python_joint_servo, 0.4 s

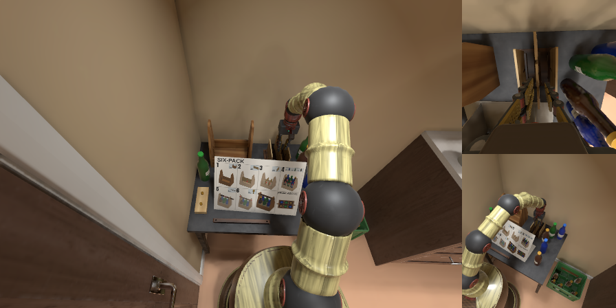R joints 19 40 22 71 0 47 -8, 687 -228 916, -1 0 -100, -20 -98 0, 26. Torso joints 280. Base. Camera 53 175 1764, 60 -11 -80, -18 -98 0
arm.servo_j([0.335, 0.701, 0.382, 1.242, 0.001, 0.818, -0.139])
arm.gripper.move(0.026)
torso.move(0.280)
base.move(0.000, 0.000, 0.000)

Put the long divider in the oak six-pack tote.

arm.servo_j([0.324, 0.814, 0.352, 1.134, 0.001, 0.844, -0.128])
